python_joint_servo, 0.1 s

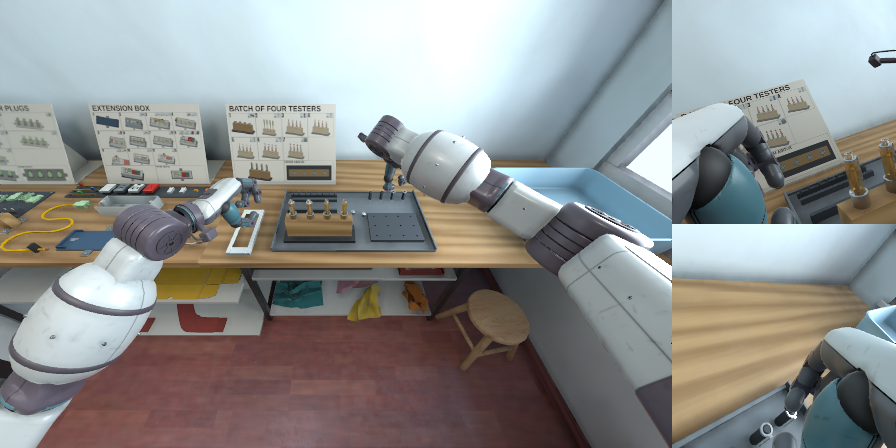R joints 98 30 -68 82 32 -104 97, 893 -218 67, 1 0 -100, 53 -85 1, 12, tips 24 36 133, 26 80 135, 9 55 93. L joints 39 42 -7 128 37 -51 32, 703 218 134, 45 -39 -80, -85 7 -51, 10, tips 24 -36 133, 26 -80 135, 9 -54 92. Torso joints 392. Base. Head 0 45. Camera 231 0 545, 71 0 -71, 0 -100 0
right.servo_j([1.718, 0.531, -1.182, 1.427, 0.560, -1.818, 1.699])
right.gripper.move(0.012)
right.move_thumb(0.024, 0.036, 0.133)
right.move_index(0.026, 0.080, 0.135)
right.move_middle(0.009, 0.055, 0.093)
left.servo_j([0.677, 0.735, -0.120, 2.232, 0.649, -0.882, 0.557])
left.gripper.move(0.010)
left.move_thumb(0.024, -0.036, 0.133)
left.move_index(0.026, -0.080, 0.135)
left.move_middle(0.009, -0.054, 0.092)
torso.move(0.392)
base.move(0.000, 0.000, 0.000)
head.move(0.000, 0.786)

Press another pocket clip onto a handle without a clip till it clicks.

right.servo_j([1.708, 0.519, -1.185, 1.402, 0.549, -1.797, 1.698])
left.move_middle(0.008, -0.054, 0.092)
